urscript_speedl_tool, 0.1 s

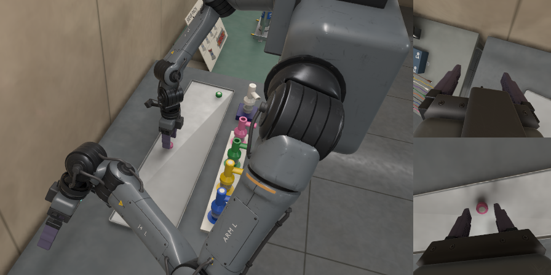R -51 964 997, 0 100 0, 29 0 96, 53. L -286 788 491, -41 88 -25, 8 31 95, 94. Base. Camera 1010, 6 68 73, 100 -9 0

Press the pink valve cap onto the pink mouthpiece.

speedl(in_tool([0.008, 0.003, 0.060, 0.00, 0.00, 0.00]), a=5) # right
rq_move(221) # right
speedl(in_tool([0.000, 0.000, 0.000, 0.00, 0.00, 0.00]), a=5) # left
rq_move(0) # left
set_base([0.000, 0.000, 0.00])
